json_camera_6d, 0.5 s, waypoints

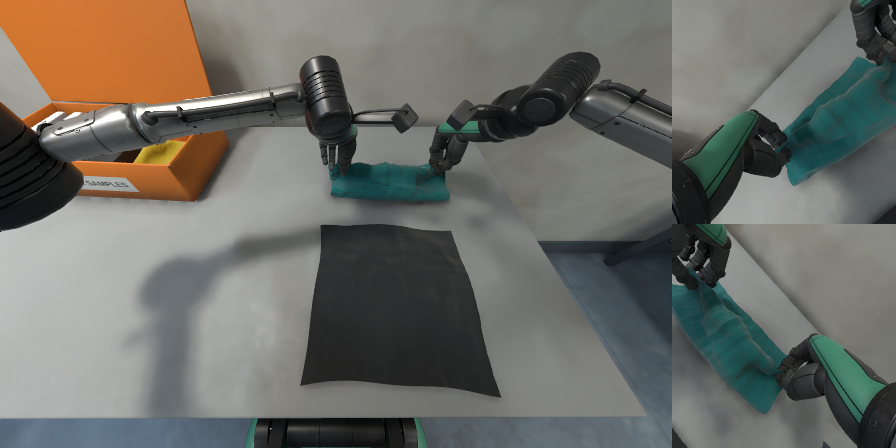R 219 -116 478, 0 61 80, -25 -77 59, 0, tips 15 44 122, 18 58 125, 3 55 124, -13 52 121, -27 53 109. L 17 -116 485, -1 60 80, -17 79 -59, 0, tips 15 -45 121, 19 -58 125, 4 -56 124, -13 -53 122, -27 -55 110. Base. Head 0 38. Camera 368, 0 -60 -80
{"right": {"position": [0.219, -0.116, 0.478], "rotation": [-0.969, 0.197, -0.147, -0.246, -0.771, 0.588], "gripper": 0.000, "thumb": [0.015, 0.044, 0.122], "index": [0.018, 0.058, 0.125], "middle": [0.003, 0.055, 0.124], "ring": [-0.013, 0.052, 0.121], "little": [-0.027, 0.053, 0.109]}, "left": {"position": [0.017, -0.116, 0.485], "rotation": [0.986, 0.143, -0.091, -0.169, 0.789, -0.591], "gripper": 0.000, "thumb": [0.015, -0.045, 0.121], "index": [0.019, -0.058, 0.125], "middle": [0.004, -0.056, 0.124], "ring": [-0.013, -0.053, 0.122], "little": [-0.027, -0.055, 0.110]}, "base": [0.000, 0.000, 0.000], "head": [-0.001, 0.665]}

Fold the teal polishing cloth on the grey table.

{"right": {"position": [0.218, -0.131, 0.508], "rotation": [-0.969, 0.197, -0.146, -0.246, -0.773, 0.585], "gripper": 0.000, "thumb": [0.020, 0.072, 0.107], "index": [0.020, 0.038, 0.117], "middle": [0.005, 0.049, 0.121], "ring": [-0.013, 0.052, 0.121], "little": [-0.027, 0.053, 0.109]}, "left": {"position": [0.015, -0.129, 0.508], "rotation": [0.986, 0.142, -0.091, -0.168, 0.790, -0.590], "gripper": 0.000, "thumb": [0.019, -0.069, 0.108], "index": [0.020, -0.041, 0.117], "middle": [0.004, -0.049, 0.120], "ring": [-0.013, -0.053, 0.121], "little": [-0.027, -0.055, 0.110]}, "base": [0.000, 0.000, 0.000], "head": [0.001, 0.665]}
